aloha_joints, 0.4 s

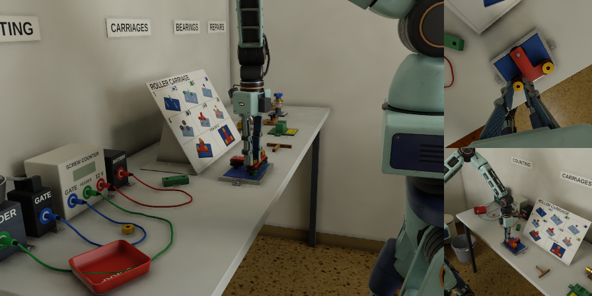R joints -8 54 -46 112 60 42 122, 426 -217 869, 0 0 -100, -32 -95 0, 24. Torso joints 430. Base. Camera 117 825 1206, 34 -90 -28, -94 -35 -3
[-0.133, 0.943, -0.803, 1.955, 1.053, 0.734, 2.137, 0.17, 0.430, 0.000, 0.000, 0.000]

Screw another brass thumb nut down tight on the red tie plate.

[-0.170, 0.981, -0.854, 1.955, 1.089, 0.765, 2.416, 0.10, 0.430, 0.000, 0.000, 0.000]
